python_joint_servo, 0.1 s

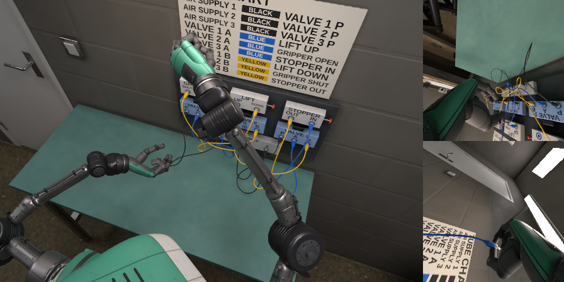R joints 134 11 -57 66 64 -47 -44, 577 72 698, 100 9 -2, -8 95 29, 1, tips 17 35 106, 18 57 108, 6 45 63, -10 43 56, -22 41 51. L joints 91 87 -62 127 113 -43 -152, 521 189 279, 89 -46 3, 24 54 81, 29, tips 15 -25 124, 24 -69 125, 6 -68 125, -10 -40 66, -21 -39 59. Torso joints 181. Base. Camera 47 -154 1104, 56 21 -80, 34 -94 -1
right.servo_j([2.347, 0.198, -0.991, 1.150, 1.117, -0.812, -0.773])
right.gripper.move(0.001)
right.move_thumb(0.017, 0.035, 0.106)
right.move_index(0.018, 0.057, 0.108)
right.move_middle(0.006, 0.045, 0.063)
right.move_ring(-0.010, 0.043, 0.056)
right.move_little(-0.022, 0.041, 0.051)
left.servo_j([1.595, 1.521, -1.079, 2.224, 1.967, -0.743, -2.648])
left.gripper.move(0.029)
left.move_thumb(0.015, -0.025, 0.124)
left.move_index(0.024, -0.069, 0.125)
left.move_middle(0.006, -0.068, 0.125)
left.move_ring(-0.010, -0.040, 0.066)
left.move_little(-0.021, -0.039, 0.059)
torso.move(0.181)
base.move(0.000, 0.000, 0.000)

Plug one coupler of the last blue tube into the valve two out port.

right.servo_j([2.344, 0.171, -0.980, 1.101, 1.124, -0.745, -0.841])
right.gripper.move(0.000)
right.move_thumb(0.018, 0.044, 0.101)
right.move_index(0.020, 0.048, 0.103)
right.move_ring(-0.011, 0.042, 0.056)
right.move_little(-0.021, 0.041, 0.052)
left.servo_j([1.595, 1.520, -1.078, 2.224, 1.967, -0.744, -2.647])
left.move_index(0.023, -0.069, 0.125)
left.move_ring(-0.010, -0.040, 0.065)
